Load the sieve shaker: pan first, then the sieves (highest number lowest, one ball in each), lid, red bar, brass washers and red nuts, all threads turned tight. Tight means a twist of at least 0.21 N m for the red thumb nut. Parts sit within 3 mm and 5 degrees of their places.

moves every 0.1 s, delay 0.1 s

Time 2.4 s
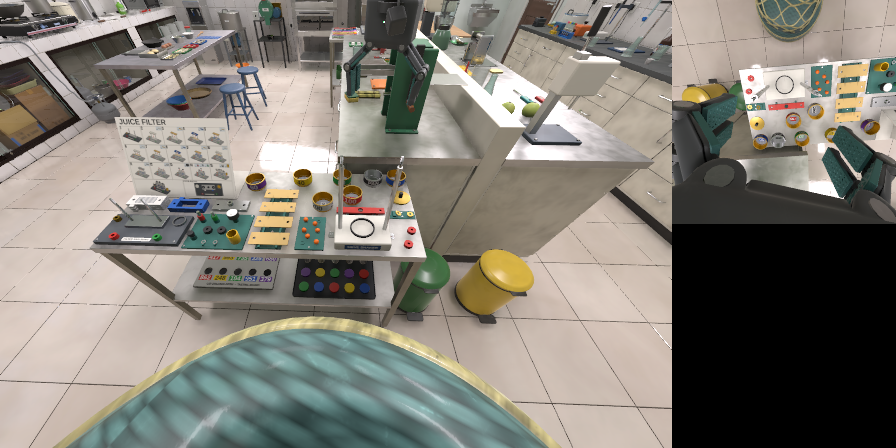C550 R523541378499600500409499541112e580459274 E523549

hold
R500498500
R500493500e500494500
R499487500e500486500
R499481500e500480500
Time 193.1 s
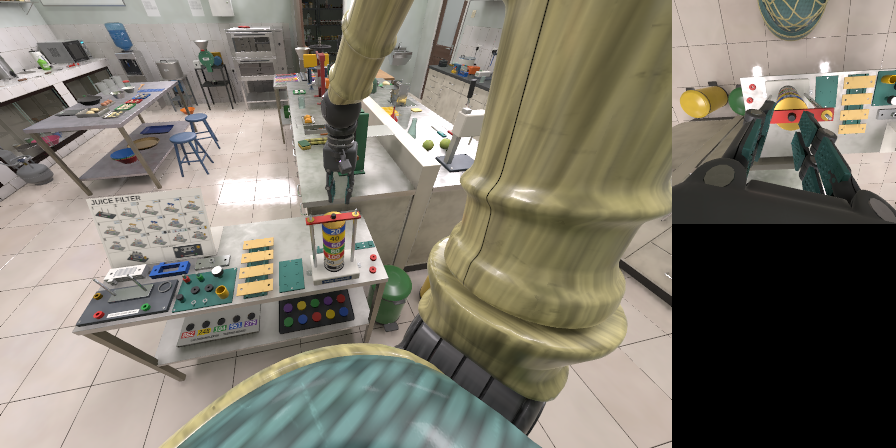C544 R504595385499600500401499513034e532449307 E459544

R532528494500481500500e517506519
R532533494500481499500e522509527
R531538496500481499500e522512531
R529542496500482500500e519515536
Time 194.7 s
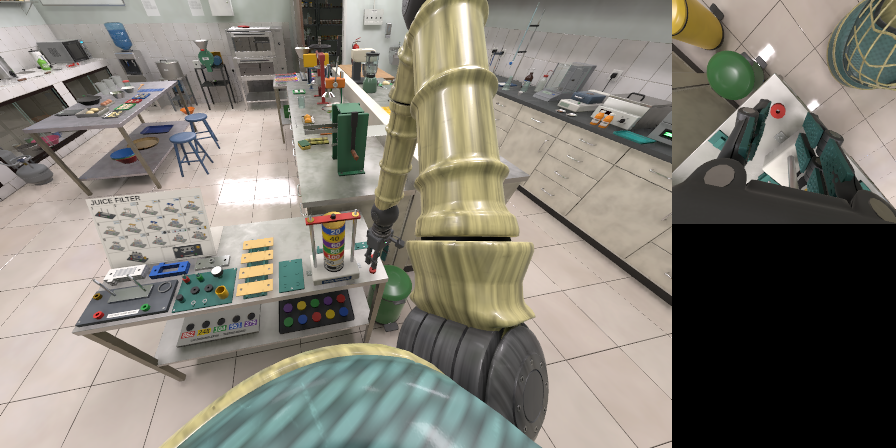C545 R538674386500600499426500433046e540494374 E459544

R498531507501497500500
R498516504
R499505501
hold
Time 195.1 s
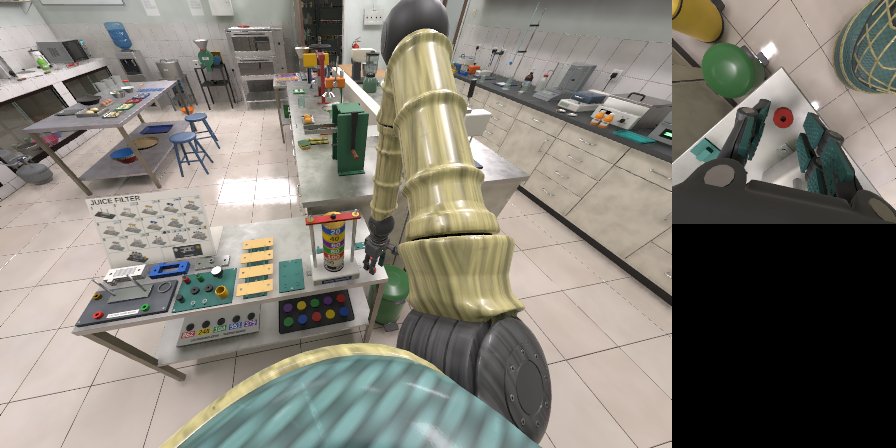C545 R538685388500600500428500430046e535507383 E459544

R500499499
hold
hold
hold
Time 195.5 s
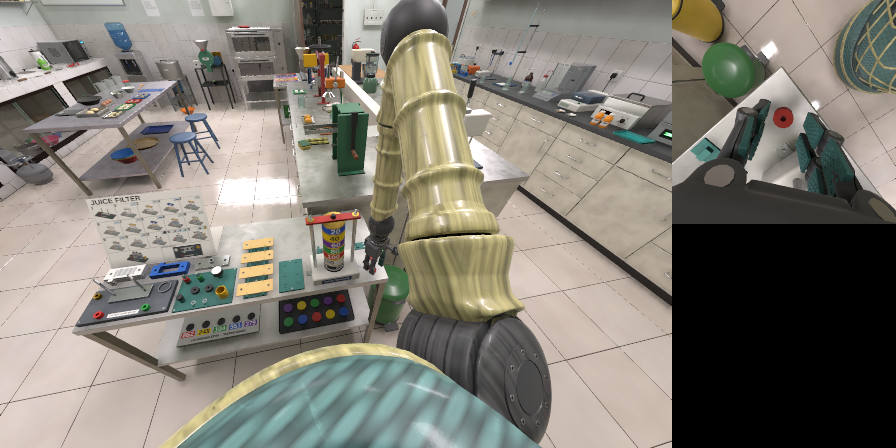C545 R538685388500600500428500430046e535507383 E459544

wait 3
R499499499
hold
hold
R500499500
hold
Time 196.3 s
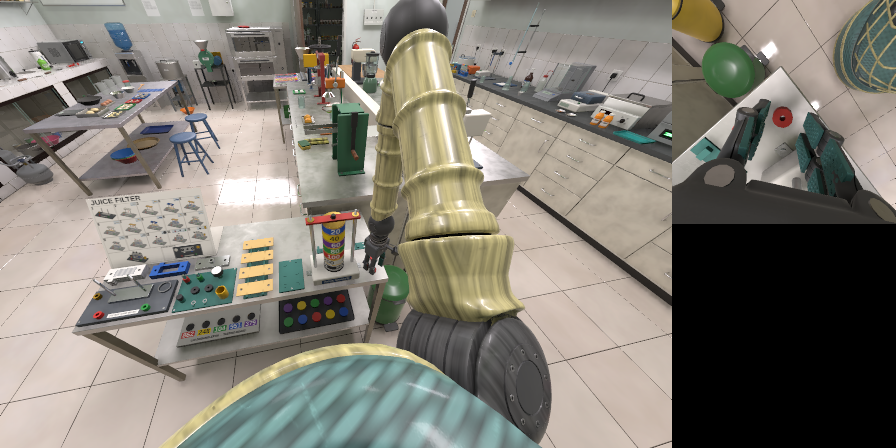C544 R538685388500600500428500430046e534507383 E459544

R500503500
R501509500
R501513500
R500513500
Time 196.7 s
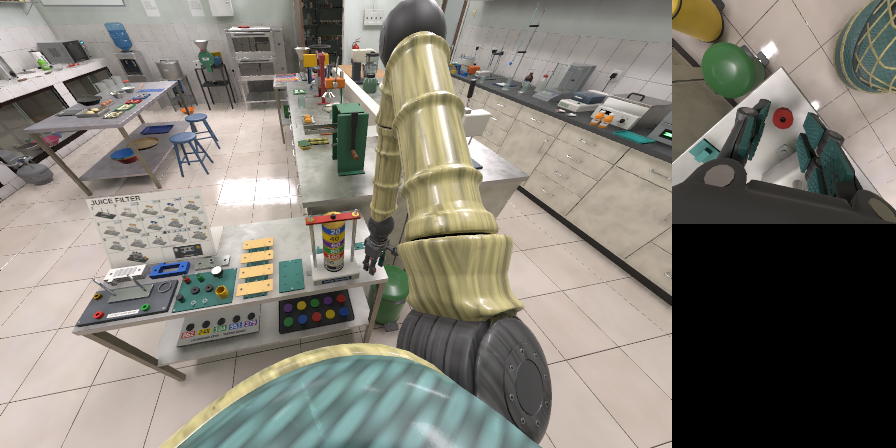C544 R538687389500600500428500430046e534509384 E459544

R500511499
R500507499
R500503500
hold
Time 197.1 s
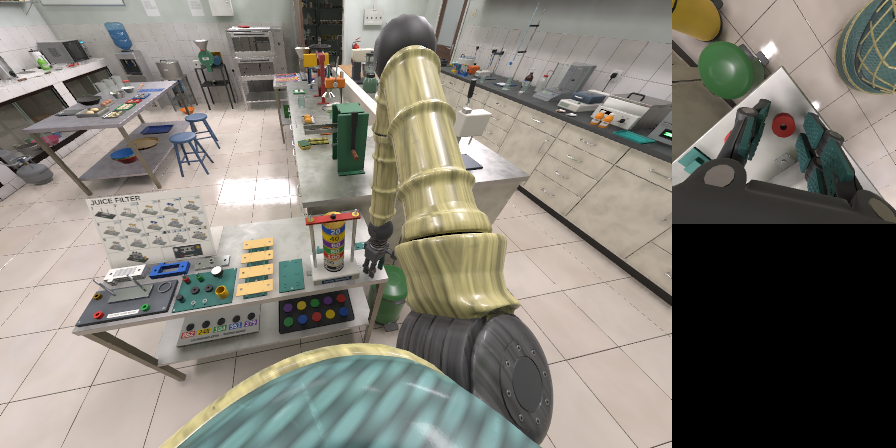C544 R538692388500600500428500430046e532514387 E459544

hold
R500500499500500500460
R500500499500500500460
R499499499500500500460
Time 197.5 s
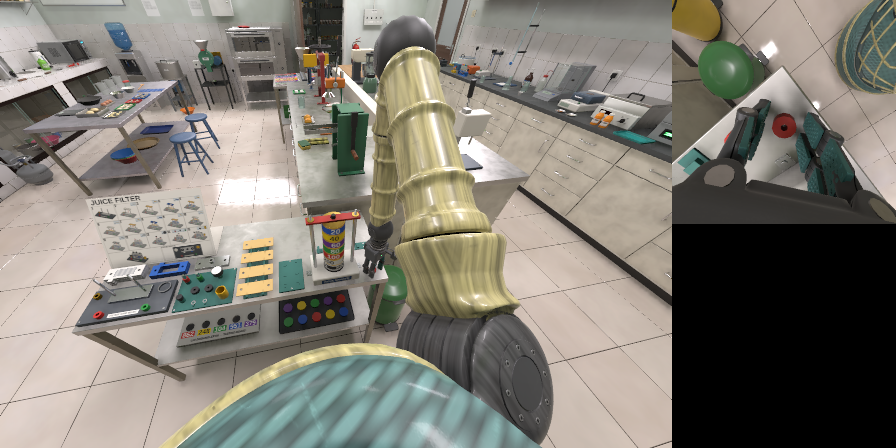C544 R538692389500600500428500430043e533514387 E459544

R499499500500500500474
R500499500
R500495500
R500489499
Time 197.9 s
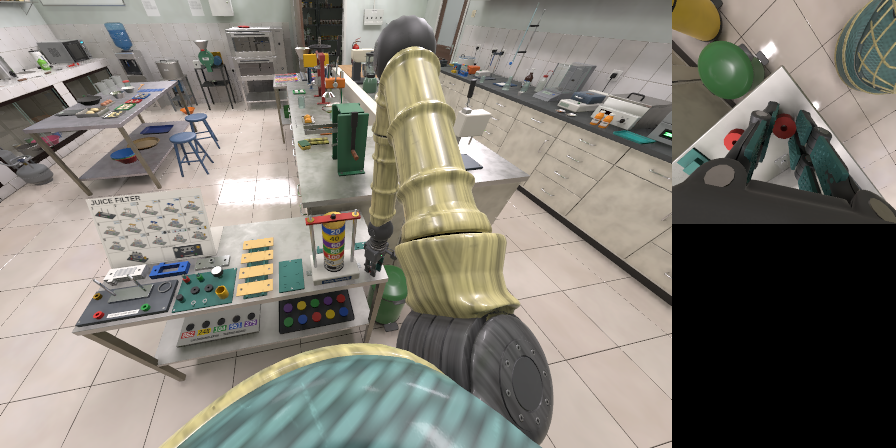C544 R538692389500600500428500430025e533514387 E459544

R500482499
R500475499
R501466498500497500500
R503458497500495500500
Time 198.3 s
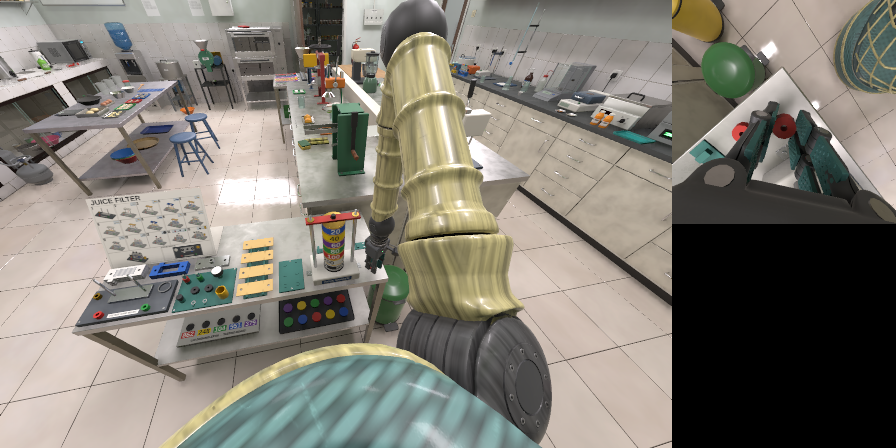C545 R538685388500600500428500430025e536507383 E459544

R503451497500493500500
R501447498500491500500
R500445499499488499500
R499444501499487499500
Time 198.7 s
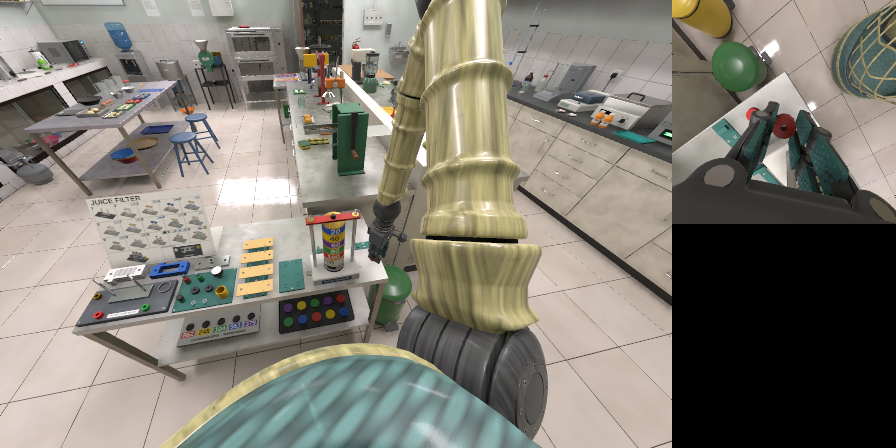C544 R539665388499600501436500423025e546488369 E459544

R496444502499486500500
R495445502500485500500
R494447502500484500500
R492449503500482500500e532479457
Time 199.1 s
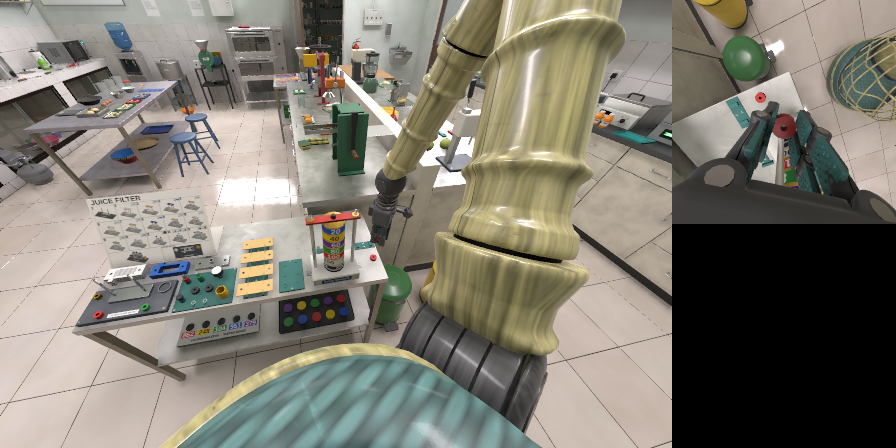C544 R538641388500600500453500412025e562472349 E459544

R490453503499482500500e506478462
R488457502499482500500e474473465
R485461503500481500500e459474468
R483465503500480500500e460479472
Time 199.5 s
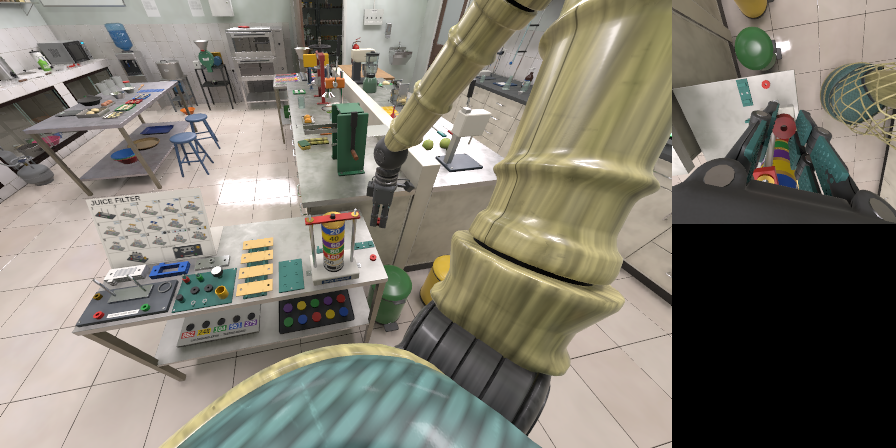C545 R534620389500600500477500403025e564461331 E459544

R483472502500481500500e469486478
R483479502500481500500e477490484
R480486502500481500500e484495491
R478492502500482500500e493499498
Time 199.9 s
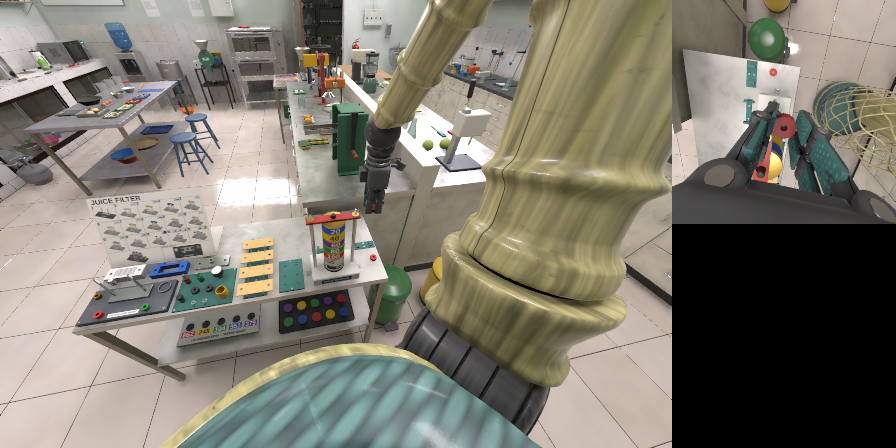C544 R527608390500600500506500400025e550454321 E459544

R477497501499483500500e499502504
R478501501499484501500e501503508
R479504502500485501500e500504510
R481506501500486500500e500504511
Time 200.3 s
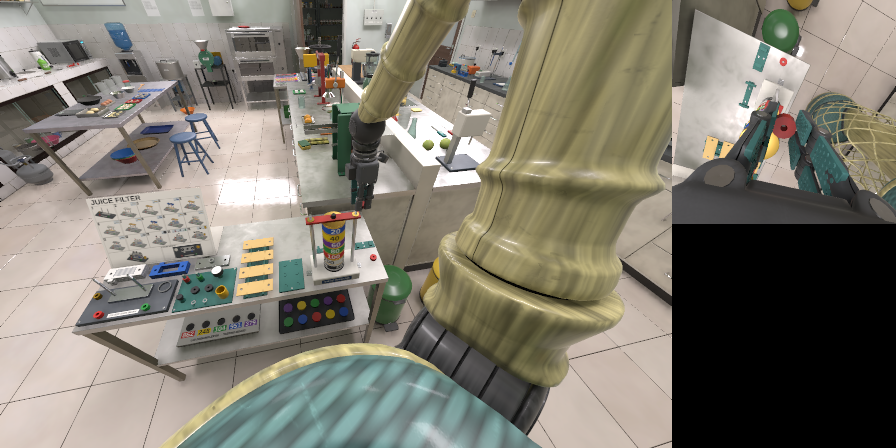C544 R518606391500600500531500405025e548454322 E459544

R483506500500489500500
R487505500500492501500
R493503500
hold
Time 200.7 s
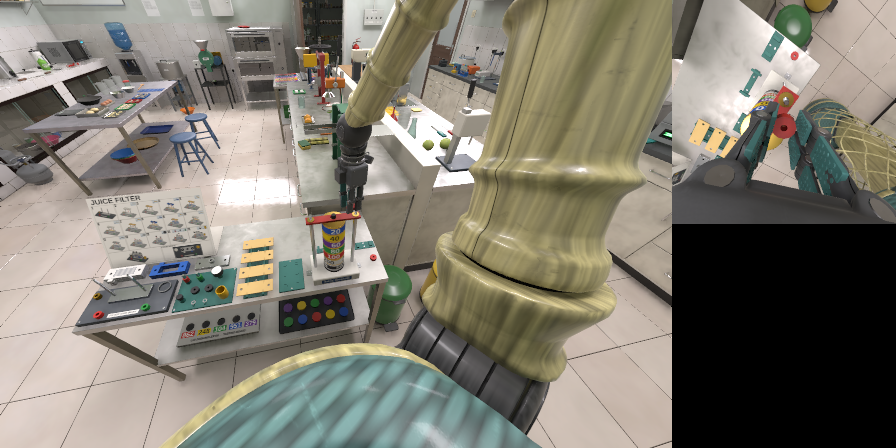C544 R511608391500600500547500412025e547456326 E459544

hold
hold
hold
hold
